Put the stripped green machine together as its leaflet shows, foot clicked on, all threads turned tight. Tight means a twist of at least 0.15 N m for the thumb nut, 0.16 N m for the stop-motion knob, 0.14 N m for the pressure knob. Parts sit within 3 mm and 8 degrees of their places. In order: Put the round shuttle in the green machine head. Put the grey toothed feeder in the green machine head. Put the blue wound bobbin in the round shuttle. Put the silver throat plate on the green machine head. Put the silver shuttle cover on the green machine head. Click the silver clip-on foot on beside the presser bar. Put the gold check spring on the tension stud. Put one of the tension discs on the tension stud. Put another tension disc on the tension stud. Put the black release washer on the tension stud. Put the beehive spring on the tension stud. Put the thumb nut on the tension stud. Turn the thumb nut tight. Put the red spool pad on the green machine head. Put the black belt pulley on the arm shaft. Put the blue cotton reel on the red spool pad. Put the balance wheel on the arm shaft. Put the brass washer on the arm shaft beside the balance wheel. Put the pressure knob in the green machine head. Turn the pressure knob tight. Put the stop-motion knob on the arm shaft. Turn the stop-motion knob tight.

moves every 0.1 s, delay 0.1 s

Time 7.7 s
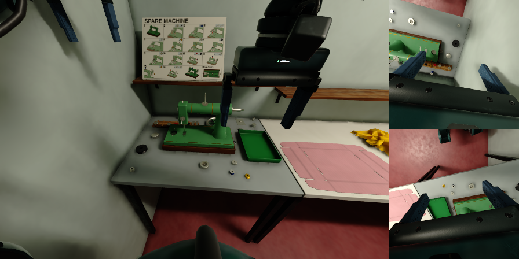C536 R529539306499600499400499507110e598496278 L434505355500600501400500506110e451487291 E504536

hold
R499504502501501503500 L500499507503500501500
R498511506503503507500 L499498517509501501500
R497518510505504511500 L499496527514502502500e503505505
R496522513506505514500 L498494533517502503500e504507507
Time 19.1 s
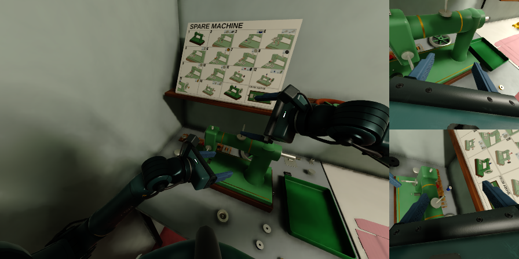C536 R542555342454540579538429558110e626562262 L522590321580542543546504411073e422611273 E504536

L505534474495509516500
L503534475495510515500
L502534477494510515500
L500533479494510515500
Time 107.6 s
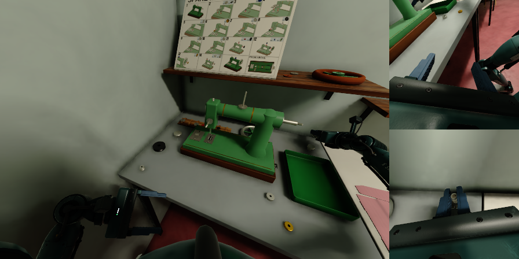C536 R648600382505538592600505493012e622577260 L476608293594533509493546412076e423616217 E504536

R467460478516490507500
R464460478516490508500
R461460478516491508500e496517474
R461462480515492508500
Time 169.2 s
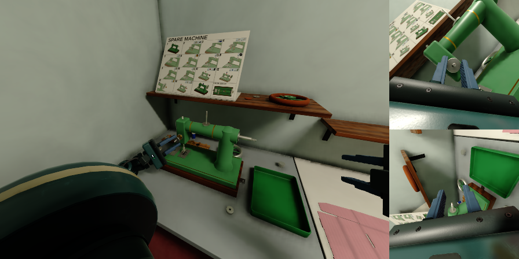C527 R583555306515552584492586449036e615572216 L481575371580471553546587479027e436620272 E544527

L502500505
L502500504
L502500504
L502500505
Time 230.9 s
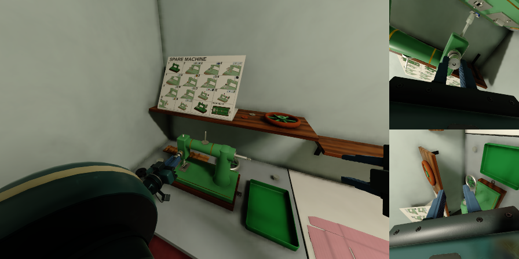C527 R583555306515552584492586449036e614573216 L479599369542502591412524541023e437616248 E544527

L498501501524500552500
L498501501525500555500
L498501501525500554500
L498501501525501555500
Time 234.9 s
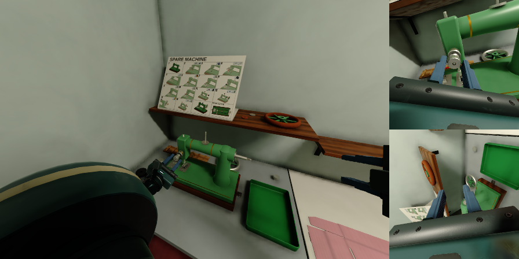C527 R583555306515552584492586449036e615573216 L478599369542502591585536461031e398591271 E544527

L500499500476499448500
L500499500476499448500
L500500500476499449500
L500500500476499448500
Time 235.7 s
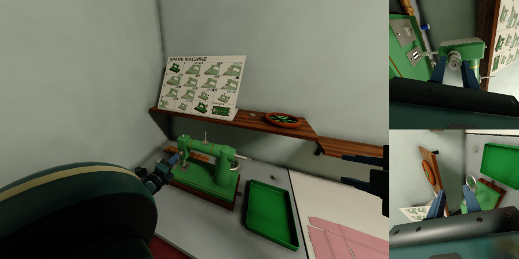C527 R583555306515552584492586449036e615573216 L478599369542502591524403491031e414606256 E544527

L500500501476499448500
L500500501476499448500
L500500500476499449500
L499500500476499450500
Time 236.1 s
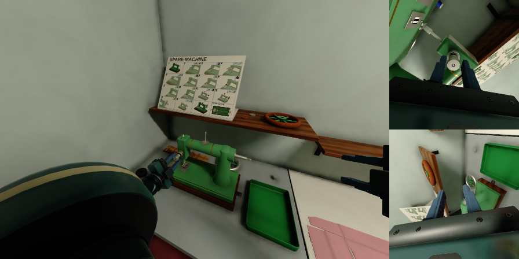C527 R583555306515552584492586449036e615573216 L479599369542502591450417524031e421610253 E544527

L499500500476499449500
L500500500476499448500e523510492
L500500500476499448500
L500500500479500453485
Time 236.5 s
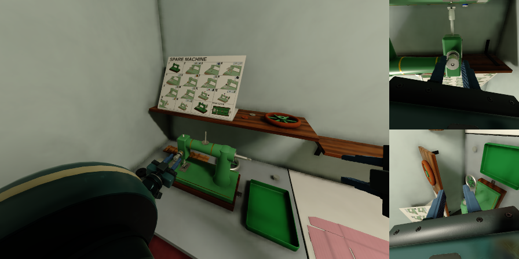C527 R583555306515552584492586449036e615573216 L478599369541502591410485541031e429614250 E544527

L500500500487500470500
L499501500497499493500
L498501501509500521500
L498501501519500542500
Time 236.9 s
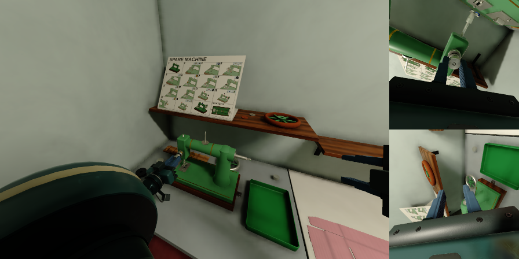C527 R583555306515552584492586449036e614573216 L479599369542501591411520541023e435616249 E544527

L498501501524500551500
L498501501525500554500
L498501501525500555500
L498501501524501552500
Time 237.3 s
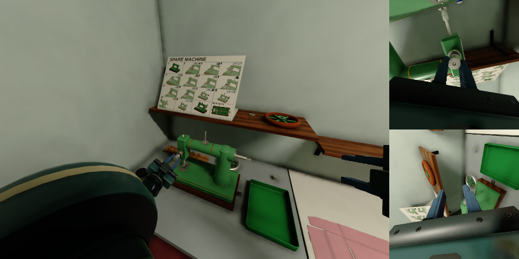C527 R583555306515552584492586449036e614573216 L479599369542502591424445536022e426612251 E544527

L498501501518501541500e487493505
L498501501512500527500
L498501501509500520500
L498501501509500520500
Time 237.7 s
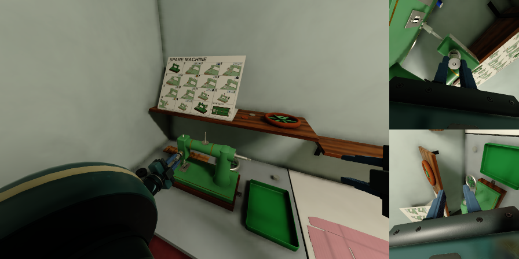C527 R583555306515552584492586449036e614573216 L479599369542502591459411520022e422610253 E544527

L498501501509500520500
L498501501510500522500
L498501501515500533500
L498501501521501546500
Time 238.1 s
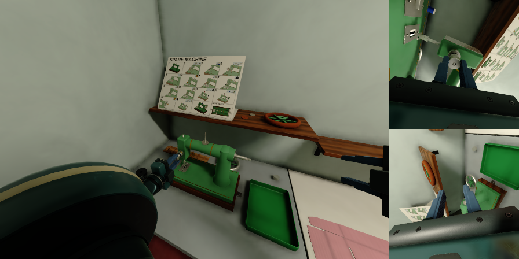C527 R583555306515552584492586449036e614573216 L479599369542502591490401506022e419609254 E544527

L498501501524501553500
L498500501525501553500
L498500501525501554500
L499500501524501552500
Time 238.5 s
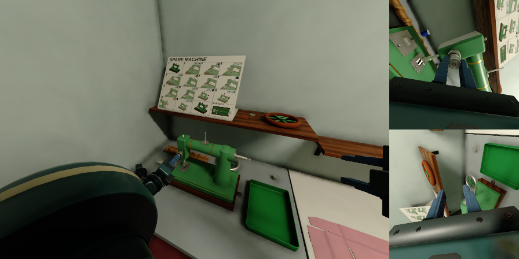C527 R583555306515552584492586449036e614573216 L479599369542502591558422475022e413605257 E544527

L499500501519500540500
L499500501513500527500
L499500501510501521500
L499500501509501520500
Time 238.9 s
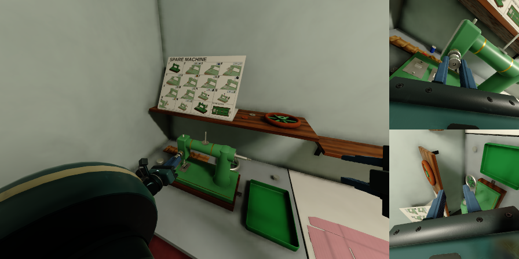C527 R583555306515552584492586449036e614573216 L479599369541502591585464462022e407600262 E544527

L499500500509501519500
L499500500510501521500
L500500500516501533500
L500500500521501546500
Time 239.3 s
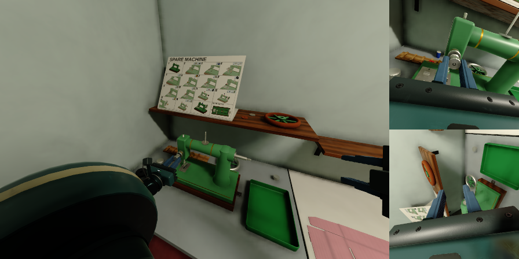C527 R583555306515552584492586449036e614573215 L479599369541502591591499459022e403597265 E544527

L500501500524502552500
L500501500525502553500
L500501500524502553500
L500501500524502552500
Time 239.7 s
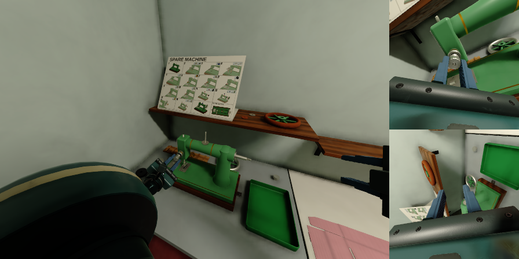C527 R583555306515552584492586449036e614573216 L478599369541501591562573471022e395586276 E544527

L501502500524502553500
L501502500522502549500
L501502500513502531500
hold
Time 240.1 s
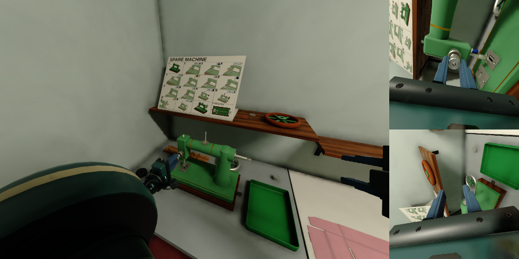C527 R583555306515552584492586449036e615573216 L479598369541500591497600501022e391573290 E544527

L501503500499501502500
hold
L500500500500500500500
hold
hold
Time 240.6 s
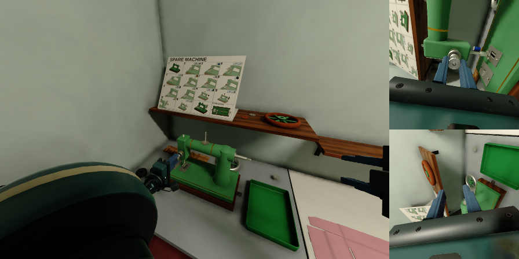C527 R583555306515552584492586449036e614573216 L478598369541500591492600503022e391572291 E544527

hold
L501502500489500479510
L501502500479500459509
L500501500476499451500
L500500500477499451500
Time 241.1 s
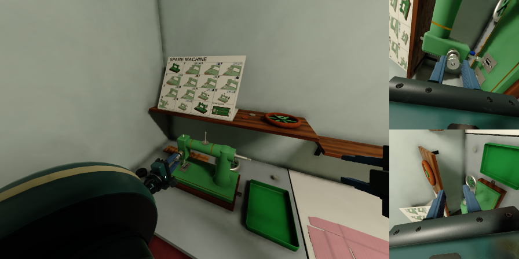C527 R583555306515552584492586449036e615573216 L479599369541502591521597488032e392576286 E544527

L500500500477499450500
L500499500477499450500
L500499499477499450500
L500499500477499450500
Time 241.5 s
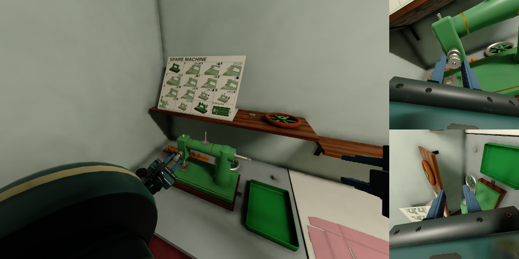C527 R583555306515552584492586449036e615573216 L479599369541502591578550463031e397589273 E544527

L500500500477499451500
L500500500477499451500
L500500500477499450500
L500499500477499451500
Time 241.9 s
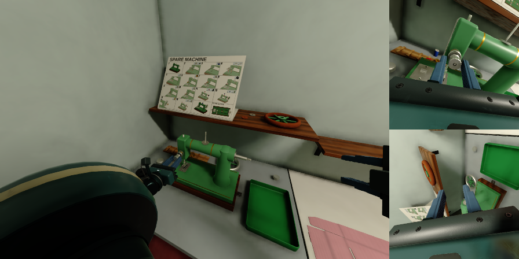C527 R583555306515552584492586449036e615573216 L479599369541502591588472461031e406599263 E544527

L500500500477499451500
L500500500477499451500
L499500500477499451500
L499500500477499450500
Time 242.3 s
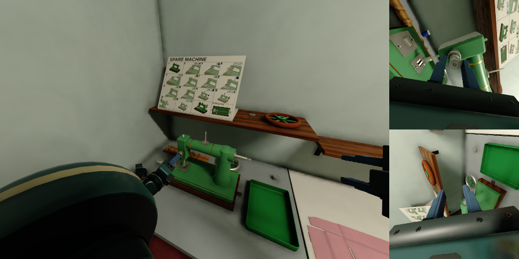C527 R583555306515552584492586449036e615573216 L479599369542502591551416479031e413605257 E544527

L500500500477499450500
L500500501477499451500
L500500500477499451500
L500500500477499450500
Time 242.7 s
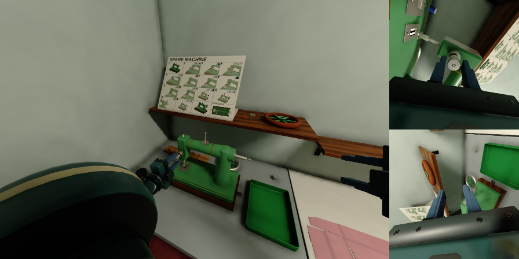C527 R583555306515552584492586449036e614573216 L479599369542502591472405515031e420609254 E544527

L500500500478499451500
L499500500477500451500
L499500500477500450500
L500500500477499450500e526510493
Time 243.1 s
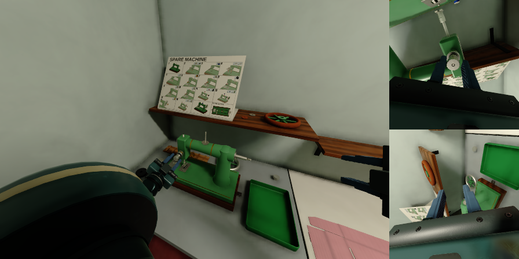C527 R583555306515552584492586449036e614573216 L479599369541502591422448536031e426612251 E544527

L500500501477499451500
L500500500479499454485
L500500500487500471500
L500500500497500493500
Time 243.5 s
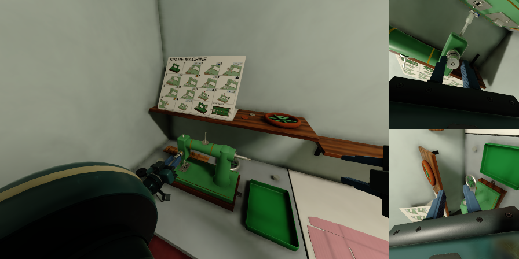C527 R583555306515552584492586449036e614573216 L479599369542502591414534539030e437616248 E544527

L498500501509500520500
L498500501518500541500
L498500501523500550500
L498500501524501551500
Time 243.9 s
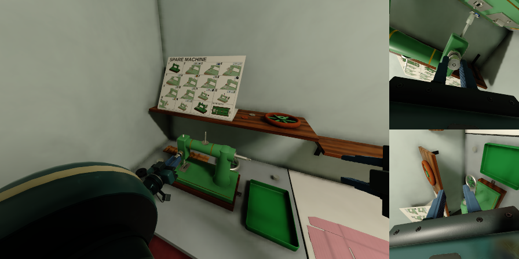C527 R583555306515552584492586449036e614573216 L479599369542502591412524540024e434616249 E544527

L498500501524501552500
L498500501524501552500
L499500501524501552500
L499500501525501553500
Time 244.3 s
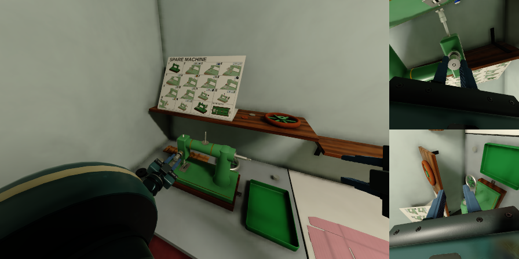C527 R583555306515552584492586449036e614573216 L479599369542502591428440534024e425612252 E544527

L499500500524501552500
L499500500523501551500
L499500500518501539500
L499500500512501527500e493496504
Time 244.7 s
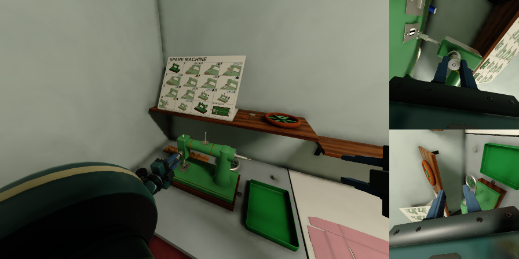C527 R583555306515552584492586449036e614573215 L479599369542502591489401507024e418608255 E544527

L499500500509500520500
L499500500508500518500
L499500500509500519500
L499500500510500521500
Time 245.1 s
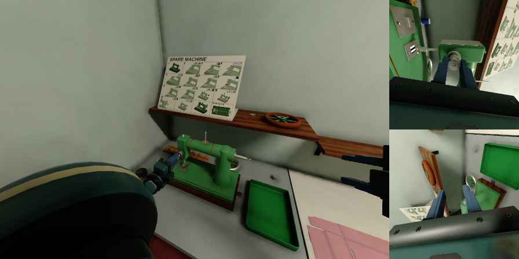C527 R583555306515552584492586449036e614573216 L479599369542502591521402492024e416607256 E544527

L499501500515500532500
L500501500520501544500
L500501500523501551500
L500501500523501549500
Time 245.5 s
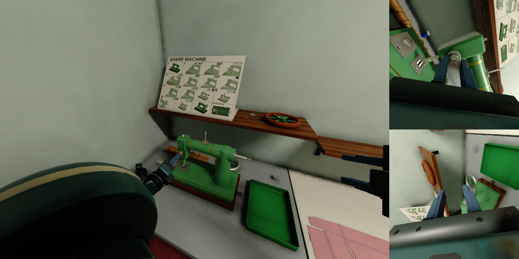C527 R583555306515552584492586449036e614573216 L479599369541502591552417478024e412604258 E544527

L500501500517501537500
L500501500511501524500
L500501500508501518500
L500501500507501517500
